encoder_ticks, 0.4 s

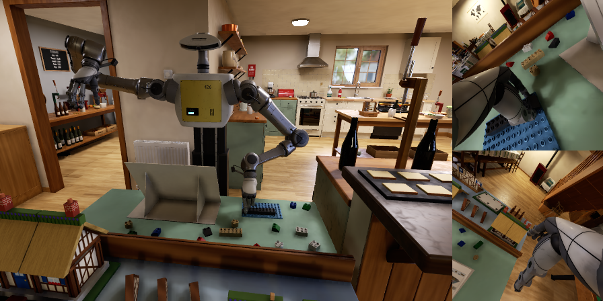R joints 13 96 18 120 -90 82 -145, 453 -384 530, 0 0 -100, 100 0 0, 104, tips 9 -10 133, 25 112 135, 7 113 135, -11 113 131. L joints -11 51 -55 125 -20 -63 78, 342 259 28, 0 -1 -100, -100 -7 0, 18, tips 15 -26 134, 16 -72 135, 7 -48 67, -11 -46 60. Torso joints 814. Base. Camera 1329 292 637, -94 -12 -30, -13 99 0
2190,3143,2256,3409,1024,2984,401,104,9,-10,133,25,112,135,7,113,135,-11,113,131,1921,2630,1419,3475,1816,1329,2940,18,15,-26,134,16,-72,135,7,-48,67,-11,-46,60,814,0,0,2048

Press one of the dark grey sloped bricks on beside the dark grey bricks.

2190,3143,2258,3409,1024,2985,401,104,9,-10,133,25,112,135,7,113,135,-11,113,131,1908,2647,1413,3525,1807,1296,2940,26,14,-21,134,16,-79,135,6,-47,74,-11,-45,67,813,0,0,2048
